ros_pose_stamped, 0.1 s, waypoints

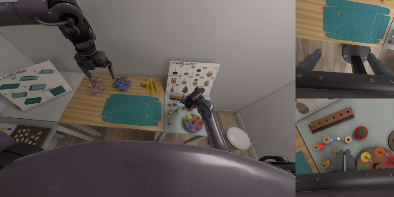R 499 -278 143, 32 -14 -94, -40 -92 0, 4. L 462 249 463, 0 0 -100, 0 -100 0, 110. Base. Camera 124 3 821, 52 3 -85, 5 -100 0
right_pose: {position: {x: 0.4987, y: -0.2785, z: 0.1431}, orientation: {x: 0.964, y: -0.199, z: 0.171, w: 0.035}}
right_gripper: {position: 0.0045}
left_pose: {position: {x: 0.4620, y: 0.2493, z: 0.4630}, orientation: {x: 1.000, y: 0.000, z: -0.001, w: 0.000}}
left_gripper: {position: 0.1100}
base: {forward: 0.0000, left: 0.0000, turn_left: 0.000}

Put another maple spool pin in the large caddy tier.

right_pose: {position: {x: 0.4525, y: -0.2932, z: 0.1565}, orientation: {x: 0.956, y: -0.237, z: 0.169, w: 0.042}}
right_gripper: {position: 0.0000}
left_pose: {position: {x: 0.4628, y: 0.2495, z: 0.4625}, orientation: {x: 1.000, y: 0.000, z: -0.001, w: 0.000}}
base: {forward: -0.0001, left: -0.0001, turn_left: 0.000}
